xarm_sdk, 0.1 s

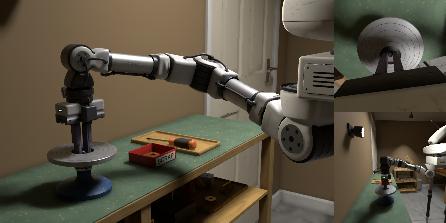R 726 215 109, 0 0 -100, -9 -100 0, 16. Base. Camera -30 855 405, 60 -78 -21, -79 -61 -1
arm.set_servo_cartesian([726.0, 215.4, 108.6, 179.9, 0.0, -4.9])
arm.set_gripper_position(125)
base.move(0.0, 0.0, 0.0)

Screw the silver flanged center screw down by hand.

arm.set_servo_cartesian([725.9, 215.7, 108.6, 180.0, 0.0, 22.1])
